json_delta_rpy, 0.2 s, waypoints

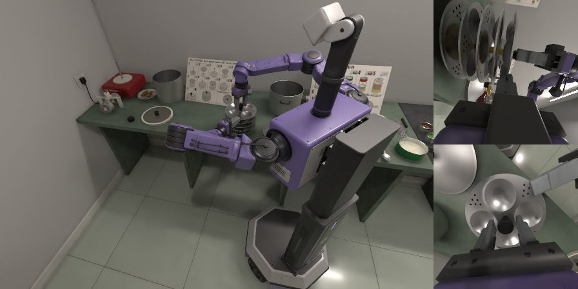R 537 -28 171, 0 0 -100, 0 100 0, 44. L 478 43 141, 26 -96 0, 0 0 100, 3. Base. Camera -289 617 871, 63 -36 -69, -54 -84 -6

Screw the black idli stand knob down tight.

{"right": {"position": {"x": 0.1, "y": 0.1, "z": -0.6}, "rotation": {"roll": 0.0, "pitch": 0.0, "yaw": 3.8}, "grip": 0.05}, "left": {"position": {"x": 0.0, "y": 0.1, "z": 0.3}, "rotation": {"roll": -0.1, "pitch": -0.1, "yaw": 0.0}, "grip": 0.00}}
